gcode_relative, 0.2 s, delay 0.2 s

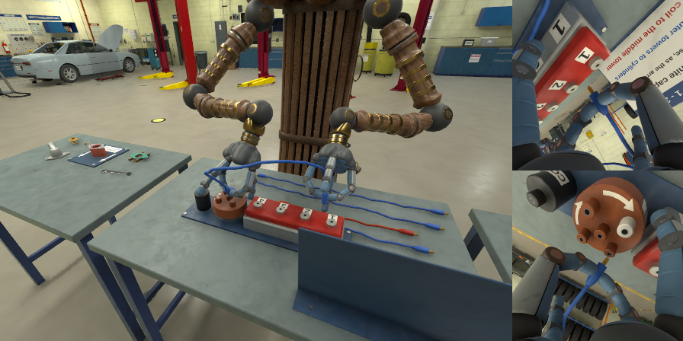R 671 -122 136, 49 -21 -85, 40 92 0, 10, tips 0 -15 162, 116 0 177, -1 15 162, -116 0 177. L 620 179 160, 77 -1 -63, 1 100 0, 10, tips 0 14 162, 115 0 177, 0 -15 163, -116 0 176. Base. Camera 1212 215 592, -79 -34 -51, -39 92 -2

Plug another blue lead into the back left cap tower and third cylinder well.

T1 G91 G1 X-0.4 Y0.5 Z0.1 A0.0 B0.0 C0.0 S0.0
T2 G91 G1 X-0.2 Y0.5 Z0.1 A0.0 B0.0 C0.0 S0.0
